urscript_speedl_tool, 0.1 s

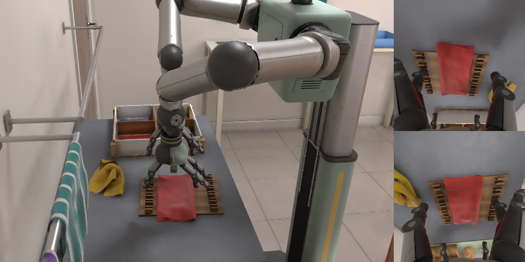R -68 680 1225, 1 100 -10, 100 0 5, 126, tips 0 -73 145, 23 101 130, 0 71 147, -23 103 129. L -55 683 1037, 0 100 9, -100 1 -5, 126, tips 0 74 145, 23 -103 129, 0 -72 147, -23 -102 129. Base. Camera 800, 1 44 90, 100 -3 0

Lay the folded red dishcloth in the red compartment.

speedl(in_tool([-0.015, -0.013, 0.003, -0.01, -0.04, -0.24]), a=5) # right
rq_move(32) # right
set_thumb([0.000, 0.034, 0.000]) # right
set_index([0.000, 0.000, 0.000]) # right
set_middle([0.000, -0.035, -0.001]) # right
set_ring([0.000, 0.000, 0.000]) # right
speedl(in_tool([-0.011, -0.018, 0.005, -0.02, -0.01, -0.24]), a=5) # left
rq_move(33) # left
set_thumb([0.000, -0.037, -0.003]) # left
set_index([0.000, 0.000, 0.000]) # left
set_middle([0.000, 0.033, -0.003]) # left
set_ring([0.000, 0.000, 0.000]) # left
set_base([0.000, 0.000, 0.00])
